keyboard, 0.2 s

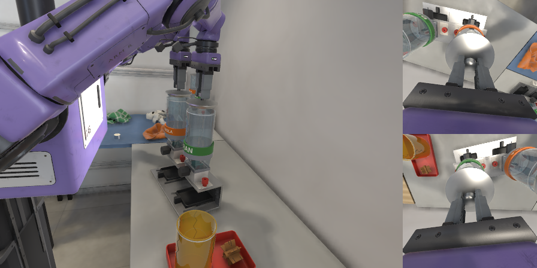R 14 126 680, 0 100 0, -49 0 87, 23. L -75 131 841, 0 100 0, -49 0 87, 24. Base. Camera 538, 3 36 93, 100 -8 0

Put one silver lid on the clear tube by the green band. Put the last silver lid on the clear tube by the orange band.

R> w1 x23 L> x24
